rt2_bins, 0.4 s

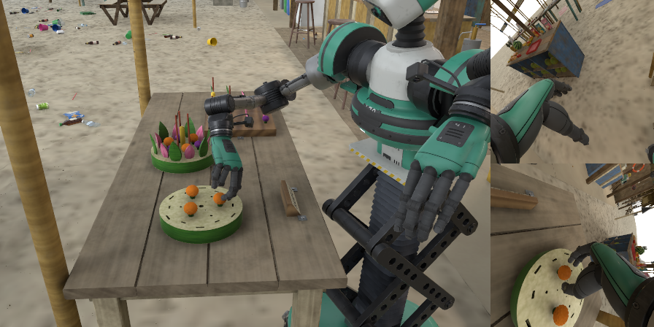R 473 -126 57, 36 -2 -93, -19 98 -9, 44, tips 15 18 125, 24 76 125, 7 76 126, -10 41 65, -21 39 59. L 349 400 281, -1 0 -100, -94 -34 0, 96, tips 15 12 123, 21 -106 124, 4 -106 125, -13 -107 122, -28 -104 102. Base. Camera 788 764 612, -35 -82 -45, -92 40 0

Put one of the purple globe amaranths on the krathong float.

0 97 111 165 133 131 163 139 128 128 128 128 128 128 128 128 128 128 128 128 128 128 128 128 128 128 128 128 128 0 128 128 128 128 128 128 128 128 128 128 128 128 128 128 128 128 128 128
